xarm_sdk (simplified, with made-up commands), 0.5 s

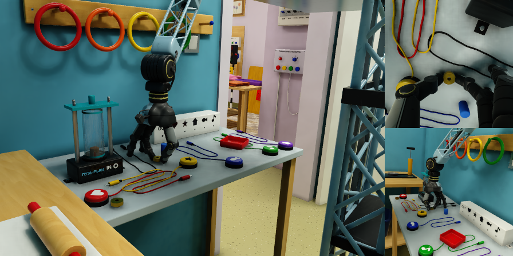R 503 145 25, 1 0 -100, 99 13 1, 23, tips 0 -24 175, 30 95 177, 0 23 178, -30 95 177. Camera -216 812 370, 63 -73 -25, -75 -66 3
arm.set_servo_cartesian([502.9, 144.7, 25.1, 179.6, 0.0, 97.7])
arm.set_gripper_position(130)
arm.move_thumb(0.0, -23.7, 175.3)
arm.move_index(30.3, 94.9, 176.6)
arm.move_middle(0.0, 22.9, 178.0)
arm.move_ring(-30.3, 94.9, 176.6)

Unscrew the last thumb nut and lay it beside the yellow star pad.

arm.set_servo_cartesian([503.7, 145.1, 22.1, 179.5, 0.1, 97.7])
arm.set_gripper_position(52)
arm.move_thumb(0.0, -22.6, 175.2)
arm.move_index(30.3, 94.8, 176.6)
arm.move_middle(0.0, 21.9, 178.0)
